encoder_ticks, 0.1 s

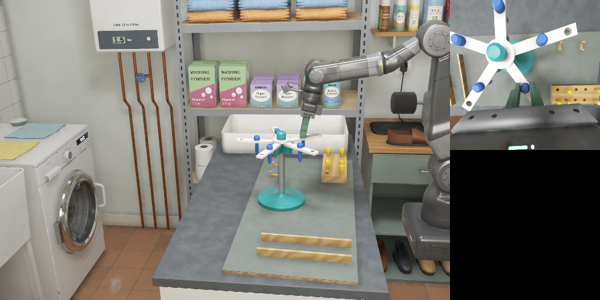R joints 2 18 81 1 70 -1, 534 -74 251, 18 1 -98, -1 -100 -1, 19. Torso joints 454. Base. Camera 544 1570 819, 15 -92 -36, -99 -14 -4
2065,2256,2969,2058,2850,2036,19,454,0,0,2048

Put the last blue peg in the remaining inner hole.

2066,2256,2969,2059,2849,2035,37,454,0,0,2048
